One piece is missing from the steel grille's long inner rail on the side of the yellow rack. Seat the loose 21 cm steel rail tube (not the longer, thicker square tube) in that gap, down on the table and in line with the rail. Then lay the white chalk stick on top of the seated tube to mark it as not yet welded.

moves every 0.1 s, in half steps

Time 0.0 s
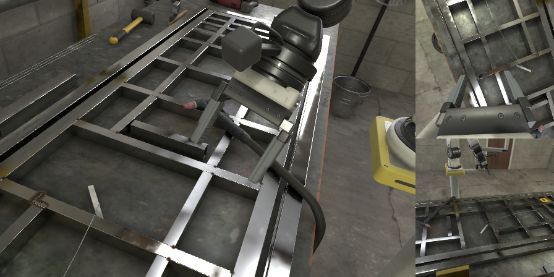C538 R513558319461584463419488557068

hold
R499502506500502500500
R497506514498506498500
R494516529499514496500
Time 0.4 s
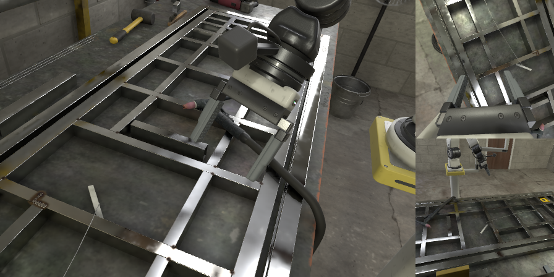C538 R513559321461584463420489559068

R489524547497522495497
R485530562497528493500
R485536575497534493500
R484540582495536493500
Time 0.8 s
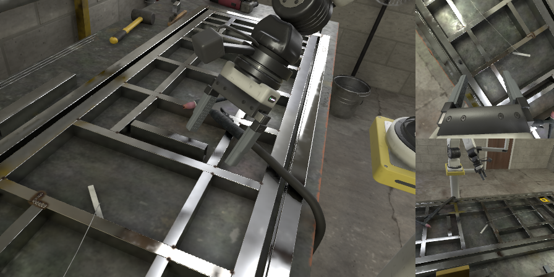C538 R510565334457585470435494575065

R485542585496538491500
R483542586498538491500
R483542586497538493496
R482544588497538493500
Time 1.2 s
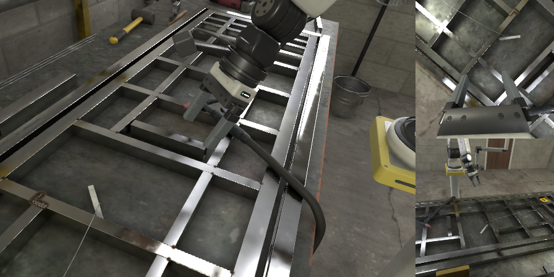C538 R506574353455587479457500590061

R484544591497538493500
R484544593499536496500
R481546596499538496497
R480548598501538496500
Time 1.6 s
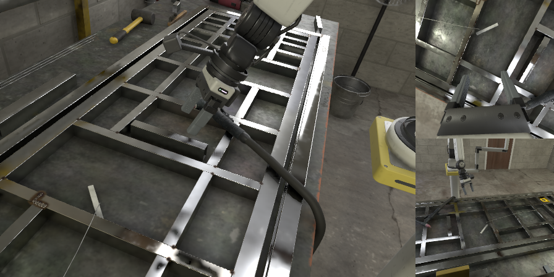C538 R503584373455589490484502599058

R482548600501538496500
R482548600500536498500
R482548600500534498500
R482548602502534498500
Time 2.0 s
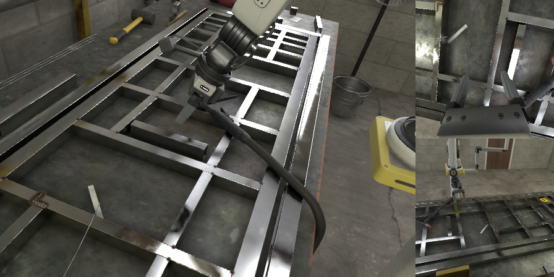C538 R499594394455589502509502600058

R482548602502534498496
R483544595502530500500
R485538585504526501500
R489530565504520501500
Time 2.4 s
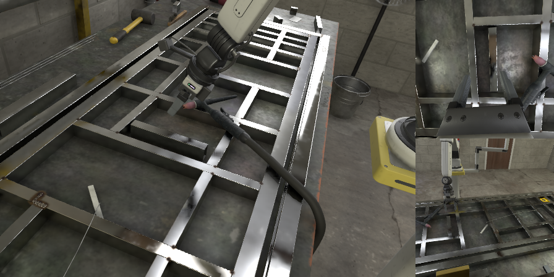C538 R496603413457589513530500595054

R493520544502514500500
R495510524
hold
hold
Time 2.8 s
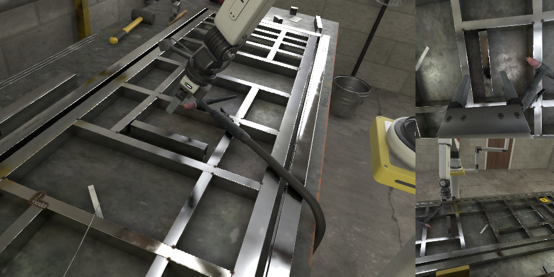C538 R495605417458589515534500594054

hold
hold
R496514501
R493530503
R489556504498502500500
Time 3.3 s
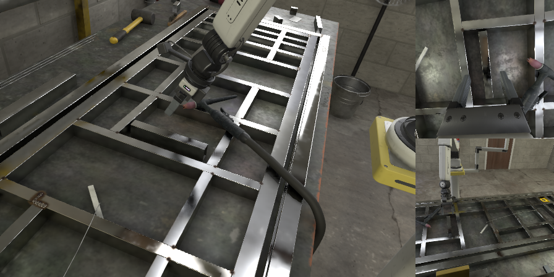C538 R494608417458589515534500594054

R483574505
R482588507
R484590507502500500500
R489580506
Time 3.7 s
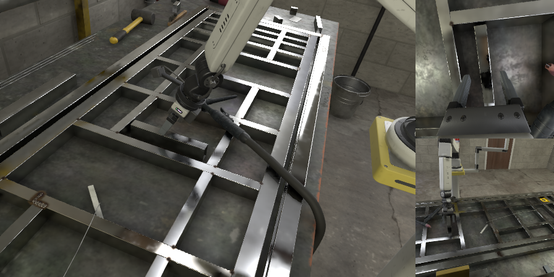C538 R491626419458589515535500594054

R493564503
R498544502
R500526502
hold
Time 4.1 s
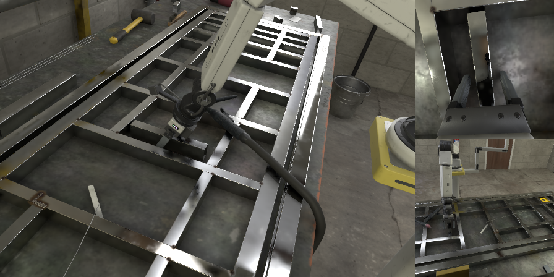C538 R490636419458589516535500594054

R500502500
R500500500500502500460
R500500500500500500460
R500500500500500500460
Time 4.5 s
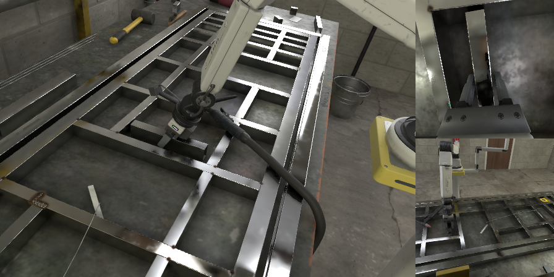C538 R490636419458589516535500594025

R500500500500500500475
hold
hold
R500488500
R498474500
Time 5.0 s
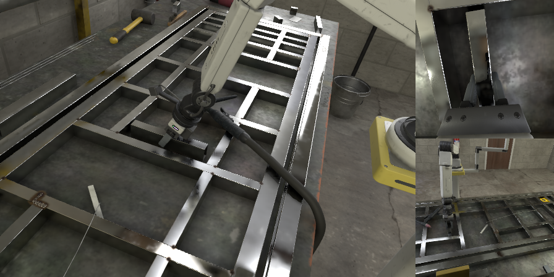C538 R490636419458589516535500594025

R496452499
R496438497500498502500
R491434494501492504500
R484440489500486508500
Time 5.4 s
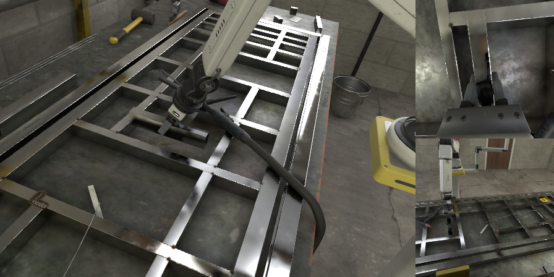C538 R489624419456589515533500595025

R473454482500478510500
R466470477498472512500
R463482472497468514500
R461486470497466516500
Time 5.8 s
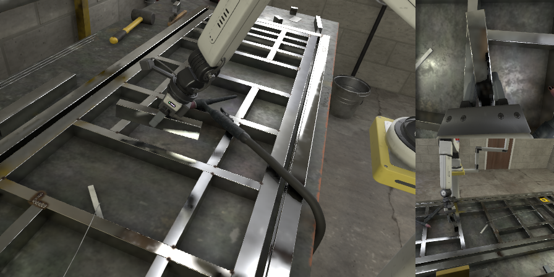C538 R482617414447585505514503599025

R461486470495466513500
R461486470495466513500
R463486470496464511500
R465486471496464511500
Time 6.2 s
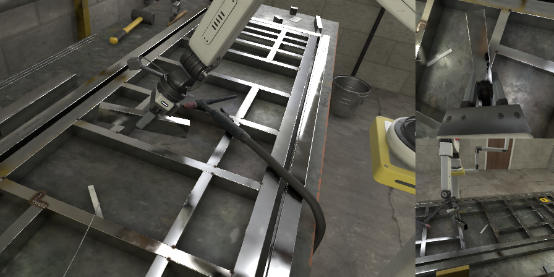C538 R474614408440579488488506599025

R465486473496464509500
R467486473496464507500
R467486473497464505500
R469488471499464504500
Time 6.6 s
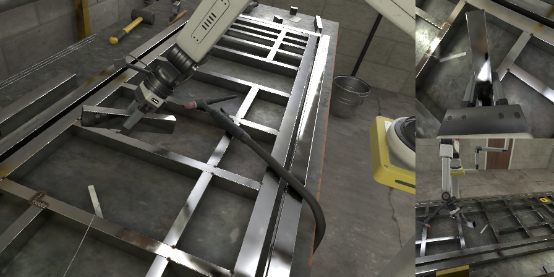C538 R467611402441575470462508592025

R469488473502464502500
R469488473502464502500
R471488474502464500500
R472488476504464501500
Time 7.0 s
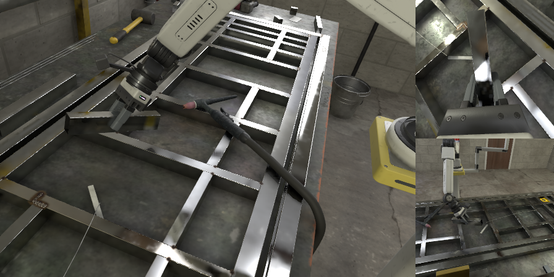C538 R461609396450575456439506579025

R472490476508464500500
R472490476511464498500
R474490478511466496500
R473490480513468495500
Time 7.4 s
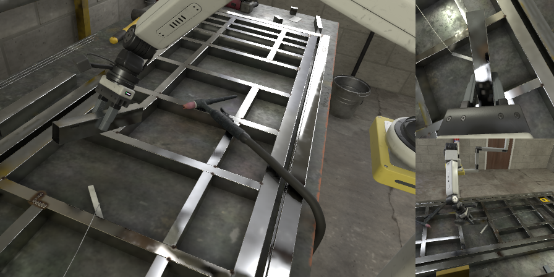C538 R455607391464579450421502561025

R473492480516468493500
R473492480516468493500
R475492483515472495500
R478492485515478495500
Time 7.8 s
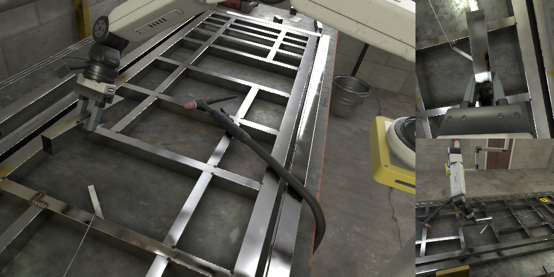C538 R449606387479586453409501542025

R486494489513484496500
R491496494509490498500
R496498497
R498498500
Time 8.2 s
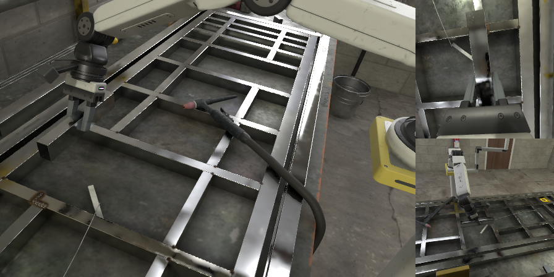C538 R447605385485589458406500534025

hold
hold
hold
R499520496502500500500
R498546491505500503500
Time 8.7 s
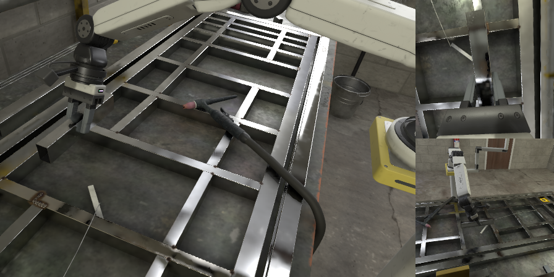C538 R447608385484590458406499535025

R498574487509500504500
R498584487511500504500
R498572489510500502500
R500550492
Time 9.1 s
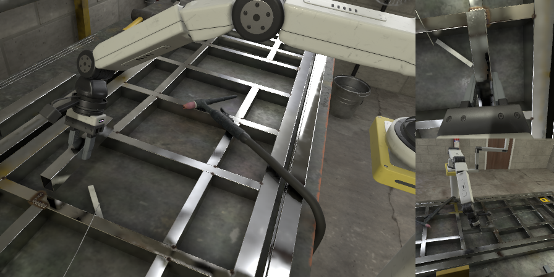C538 R447623383482592465406495534025

R498528491
R496514491500502502500
R497506493498500502500
R497506495493500503500
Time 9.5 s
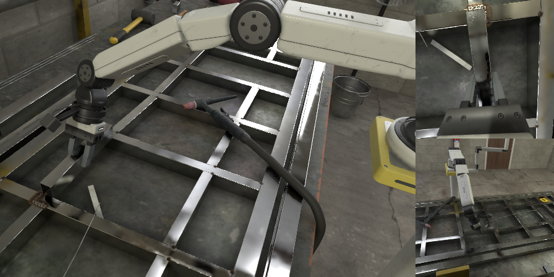C538 R446627382482591464406495535025

R499510496491500504500
R498514498491500504500
R500522498
R500528500
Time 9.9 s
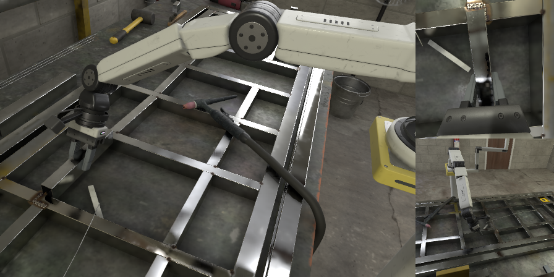C538 R446630382479589460406494535025

R502530500498500500500
R500528500
R500522500
R500514500
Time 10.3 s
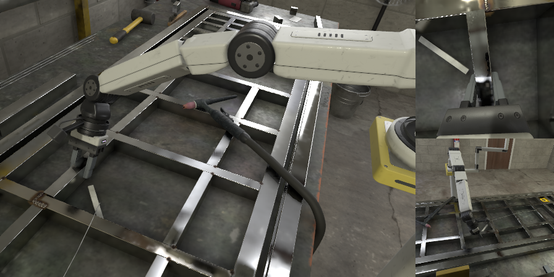C538 R446636382480589459406495535025

hold
hold
R500502500500500500515
hold
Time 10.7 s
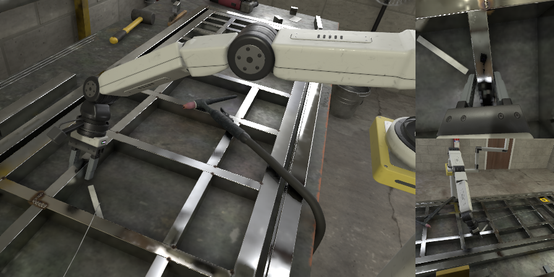C538 R446636382480589459406495535040

hold
hold
R500498500
R500488500
R500474500
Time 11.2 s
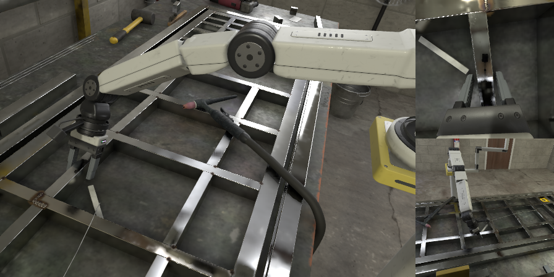C538 R446634382480589459406495535040

R503458496500496500500
R506448491500492500497
R512456482500484498500
R518474473501474496500
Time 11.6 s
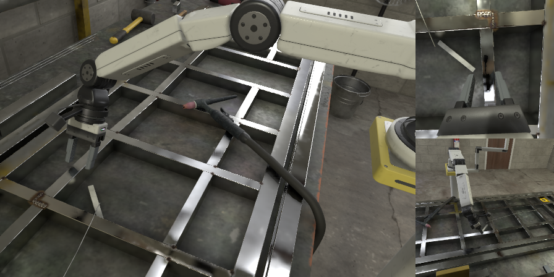C538 R448626379484589458404495527037

R523492466501466496500
R526500462500464498500
R528504463501462496500
R526504462501462496496
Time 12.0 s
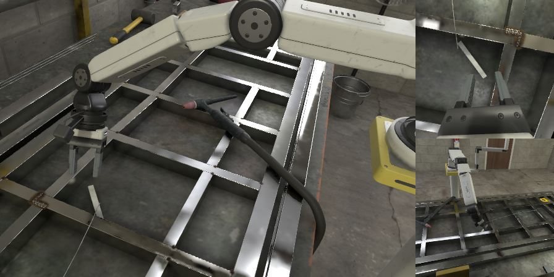C538 R453625371497590456400497500036

R526506462498462498500
R526506462498462498500
R526504460499462496500
R526504462498462498497
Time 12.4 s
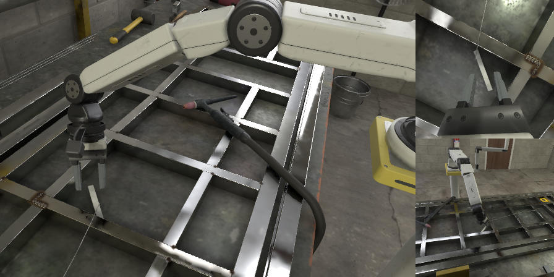C538 R459626363511589457404499473031

R523510468496466497500
R520518473496472497500
R514530482498480498500
R506536489500488500500
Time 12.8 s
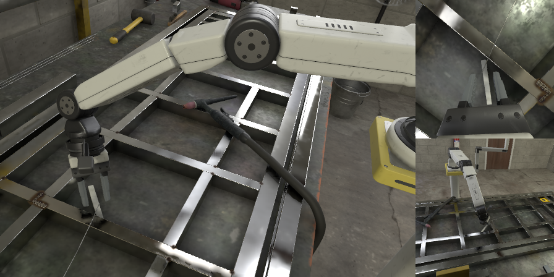C538 R462631358521588458410500456030

R503532495
R500524498
hold
hold
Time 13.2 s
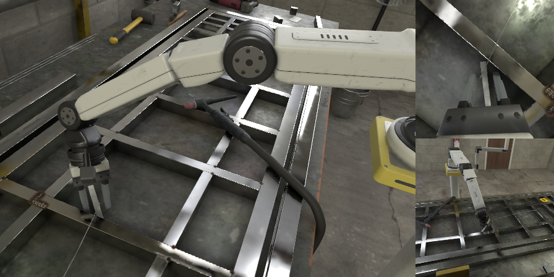C538 R462635358521588458411500455030

hold
R500506502
R500510502
R500514502
R500512502
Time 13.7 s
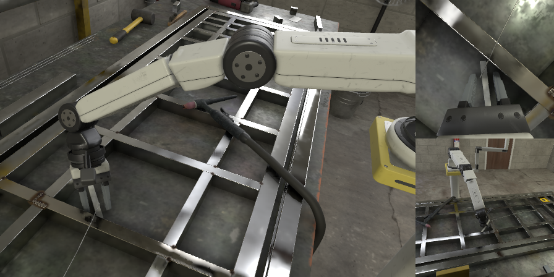C538 R462637358521588458411500455030

hold
R500502500
R498500500500500500494
hold
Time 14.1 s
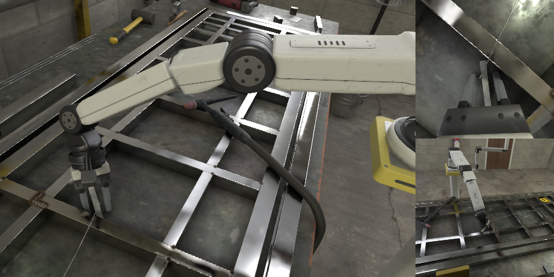C538 R462638358521588458411500455029

hold
R500500500500500500494
hold
R500500500500500500494
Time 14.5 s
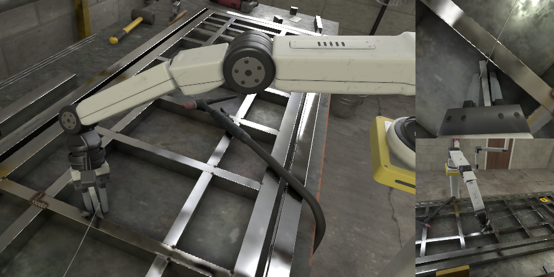C538 R462638358521588458411500455018

hold
R500500500500500500496
hold
R500500500500500500497
R500500500500500500497
R500500500500500500497
R500500500500500500497
R500500500500500500497
R500500500500500500497
R500500500500500500497
R500500500500500500497
R500500500500500500497
R500500500500500500497
R500500500500500500497
R500500500500500500497
R502498500500500500497
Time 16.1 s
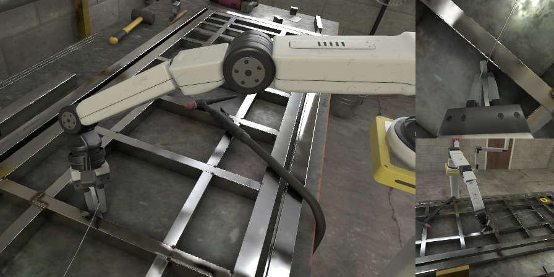C538 R462638358521588458411500455011

R501492504500500500497
R502484511500500500504
R508470522
R512456533
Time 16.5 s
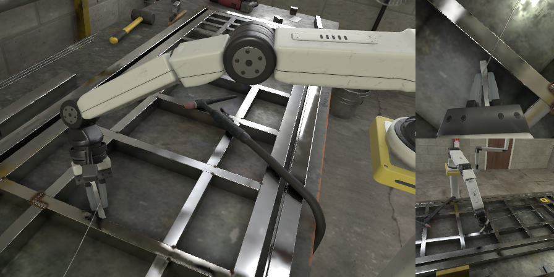C538 R463635361521588458411500455011

R507448534500506500500
R502450531500510500500
R489464524502520500500
R478480520502528498500
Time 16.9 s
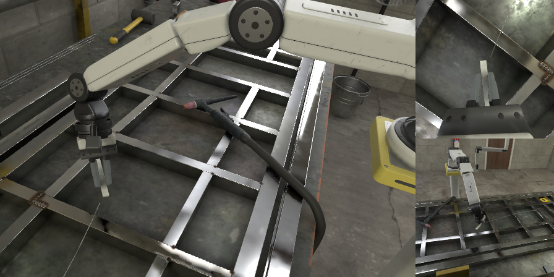C538 R463625367517589457407500462011

R472492519502534498500
R470498518502536500500
R468498518502538502500
R468500518502538502500
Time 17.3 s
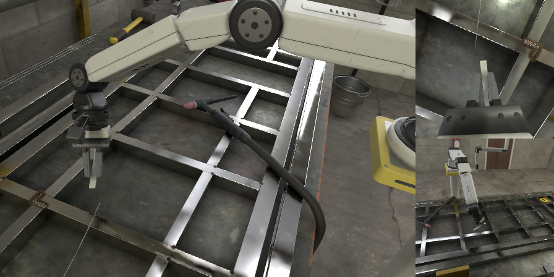C538 R457624371506589455401500487011

R467502520502538500500
R467502520500536500500
R468502518498536502500
R468504518498536502500
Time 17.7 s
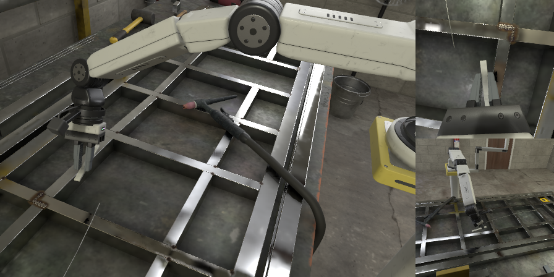C538 R450624375493589455401500514011

R472506517498534502500
R475508515498528502500
R484512511498518500500
R493516507498510500500
